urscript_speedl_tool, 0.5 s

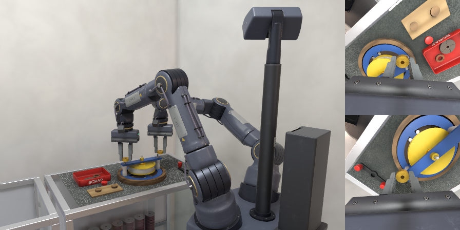R -50 399 1300, 0 100 0, -99 0 12, 28. L -194 404 1201, 0 100 -1, -99 1 12, 28. Base. Camera 516, 0 18 98, 100 -1 0

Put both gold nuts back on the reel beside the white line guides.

speedl(in_tool([-0.002, 0.014, -0.006, 0.00, 0.01, -0.48]), a=5) # right
rq_move(254) # right
speedl(in_tool([-0.015, 0.008, -0.014, 0.00, 0.00, -0.48]), a=5) # left
rq_move(254) # left
set_base([0.000, 0.000, 0.000])
